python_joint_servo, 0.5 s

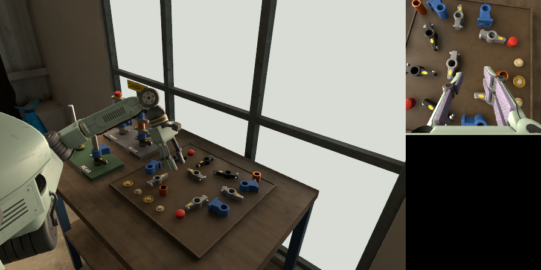R joints -46 86 67 100 69 95 44, 697 -115 911, -12 -44 -89, -97 22 2, 43. Torso joints 580. Base. Camera 0 -486 1443, 82 32 -47, 37 -93 2
arm.servo_j([-0.806, 1.503, 1.171, 1.748, 1.203, 1.660, 0.771])
arm.gripper.move(0.043)
torso.move(0.580)
base.move(0.000, 0.000, 0.000)

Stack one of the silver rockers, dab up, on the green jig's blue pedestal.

arm.servo_j([-0.582, 1.547, 1.210, 1.484, 1.241, 1.682, 0.961])
